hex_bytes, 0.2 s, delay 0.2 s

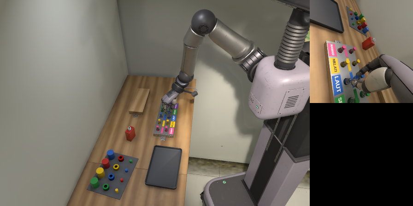R 23 825 874, -4 100 -2, -90 -4 -44, 1, tips 13 30 104, 13 50 105, 6 38 54, -8 36 48. Base. Camera 889, -4 66 75, 100 6 0

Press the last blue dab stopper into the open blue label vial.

8057FF82D800800800FFF800800800800800800800800800800800800800800800
